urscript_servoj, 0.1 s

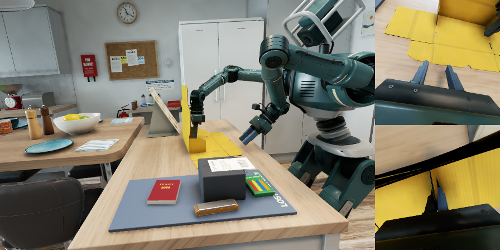R joints 101 27 -119 76 100 -65 47, 574 -174 16, 13 -1 -99, -2 -100 0, 4. L joints 112 -1 -128 132 45 -82 145, 374 20 36, 74 -2 -67, -2 -100 1, 43. Torso joints 382. Base. Camera 663 895 328, -5 -97 -23, -100 7 -6
servoj([1.7542, 0.4719, -2.0698, 1.3231, 1.7457, -1.1338, 0.8184]) # right
rq_move(246) # right
servoj([1.9534, -0.0206, -2.2403, 2.2982, 0.7800, -1.4376, 2.5249]) # left
rq_move(155) # left
set_torso([0.382])
set_base([0.000, 0.000, 0.0000])

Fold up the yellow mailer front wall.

servoj([1.7221, 0.4674, -2.0677, 1.3011, 1.7517, -1.1147, 0.7852]) # right
rq_move(255) # right
servoj([1.9487, -0.0269, -2.2341, 2.2841, 0.7950, -1.4385, 2.5189]) # left
rq_move(244) # left
set_torso([0.381])
set_base([0.000, 0.000, -0.0002])
